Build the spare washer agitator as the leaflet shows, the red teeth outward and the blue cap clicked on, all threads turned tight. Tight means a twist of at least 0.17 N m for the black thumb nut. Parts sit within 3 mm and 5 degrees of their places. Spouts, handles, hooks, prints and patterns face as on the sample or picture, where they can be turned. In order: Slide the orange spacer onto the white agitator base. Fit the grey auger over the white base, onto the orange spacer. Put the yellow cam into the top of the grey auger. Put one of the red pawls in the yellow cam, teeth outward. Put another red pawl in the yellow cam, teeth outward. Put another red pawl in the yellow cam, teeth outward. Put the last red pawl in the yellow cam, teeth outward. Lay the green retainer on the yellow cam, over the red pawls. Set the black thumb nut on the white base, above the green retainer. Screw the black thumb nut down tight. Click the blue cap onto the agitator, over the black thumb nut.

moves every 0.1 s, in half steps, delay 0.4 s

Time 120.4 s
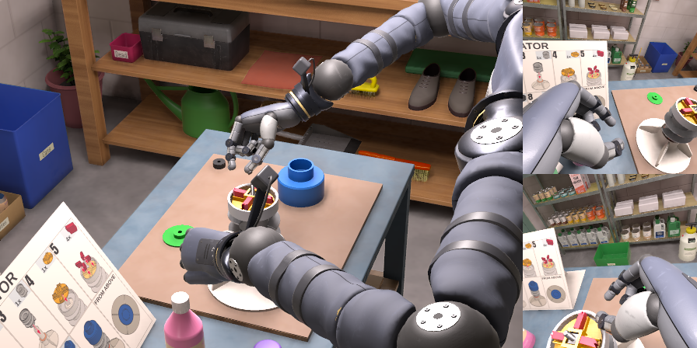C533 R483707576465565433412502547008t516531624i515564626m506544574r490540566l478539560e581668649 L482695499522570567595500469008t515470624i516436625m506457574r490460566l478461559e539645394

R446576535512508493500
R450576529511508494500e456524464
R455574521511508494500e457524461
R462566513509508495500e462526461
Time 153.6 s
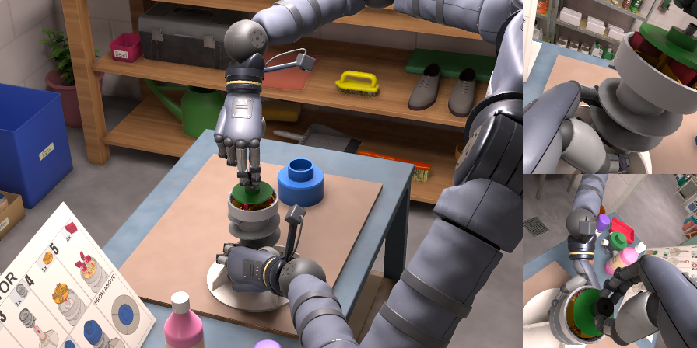C533 R491700558500600500488500401020t516527624i524562625m506562625r490543556l478542551e551646633 L491742557513553584599500485059t516489624i524415625m507415625r490458556l478458551e527705435

hold
hold
hold
R498502501500526500500e511482512
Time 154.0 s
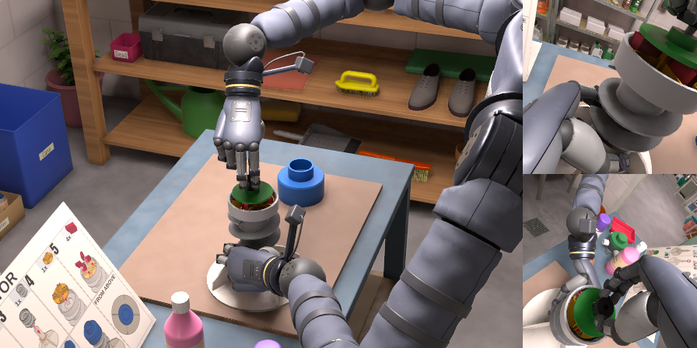C533 R491702558501600499488499401020t515527624i524562625m506562625r490543556l478542551e551647632 L491742557513553584599500485059t516489624i524415625m507415625r490458556l478458551e527705435

R498502501500554500500
R499500503500564500500e521444518
R499500503500564500500
R498502501500564500500
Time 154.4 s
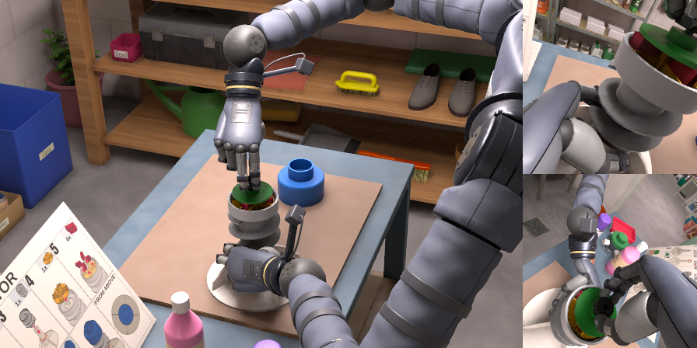C533 R491702558501600499486499401020t515527624i524562625m506562625r490543556l478542551e552646633 L491742557513553584599500485059t516489624i524415625m507415625r490458556l478458551e527705435

R501502502500564500500e507460501
R501502502500564500500e505496504
R500502500500566500500e496526502 L500502500
R500502500500570500500
